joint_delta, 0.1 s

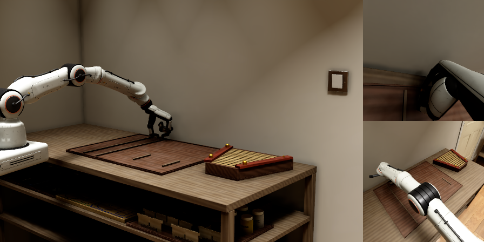R joints 13 69 42 -41 46 36, 896 -236 833, -1 0 -100, 74 -68 0, 1, tips 24 49 155, 26 81 157, 9 62 96, -14 57 86, -30 57 77. Torso joints 530. Base. Camera -1432 -1608 1414, 87 46 -18, 47 -88 0

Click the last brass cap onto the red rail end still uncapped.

R500494503501503497499t500506498i501495498m500500496r500501496l500501498 B500500500
